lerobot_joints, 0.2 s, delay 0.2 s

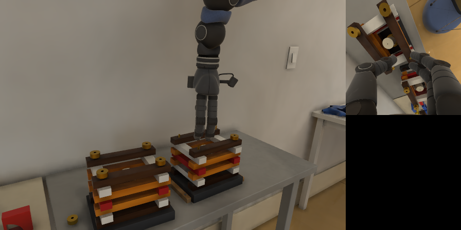R joints 121 37 -119 125 -68 14 42, 625 -166 204, 1 1 -100, -67 74 0, 31, tips 0 -28 177, 15 26 178, -15 26 178. Torso joints 631. Base. Camera 261 379 456, 63 -72 -31, -75 -66 2
{"j1.pos": 121.3, "j2.pos": 37.5, "j3.pos": -119.2, "j4.pos": 125.2, "j5.pos": -67.9, "j6.pos": 13.8, "j7.pos": 42.1, "grip.pos": 21, "thumb_x.pos": 0.0, "thumb_y.pos": -27.7, "thumb_z.pos": 176.8, "index_x.pos": 15.2, "index_y.pos": 26.5, "index_z.pos": 178.3, "middle_x.pos": -15.2, "middle_y.pos": 26.0, "middle_z.pos": 178.0, "t1.pos": 631.1, "forward.pos": 0.0, "left.pos": 0.0, "turn_left.pos": 0.0}

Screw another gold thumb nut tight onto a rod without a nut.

{"j1.pos": 120.4, "j2.pos": 31.0, "j3.pos": -118.9, "j4.pos": 120.5, "j5.pos": -65.0, "j6.pos": 15.5, "j7.pos": 11.0, "grip.pos": 21, "thumb_x.pos": 0.0, "thumb_y.pos": -27.6, "thumb_z.pos": 176.9, "index_x.pos": 15.2, "index_y.pos": 26.4, "index_z.pos": 178.4, "middle_x.pos": -15.2, "middle_y.pos": 26.3, "middle_z.pos": 178.1, "t1.pos": 632.0, "forward.pos": 0.0, "left.pos": 0.0, "turn_left.pos": 0.0}
